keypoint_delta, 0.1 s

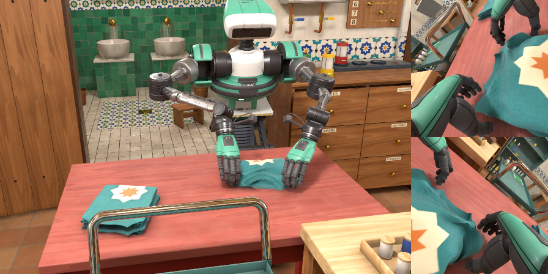R 83 617 1228, 0 100 -1, 13 -1 -99, 67, tips 15 6 124, 21 88 125, 4 88 125, -12 88 122, -27 90 109. L 283 617 1196, 0 100 0, 66 0 75, 67, tips 15 -6 124, 21 -88 125, 4 -88 126, -13 -89 122, -27 -87 110. Base. Camera 644, -1 36 93, 100 1 0

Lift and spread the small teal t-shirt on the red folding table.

R500500500500499505501499496t500500500i500500500m500499500r500500500l500500500 L501500500502500504496500497t500500500i500501500m500501500r500501500l499496499 B500500500
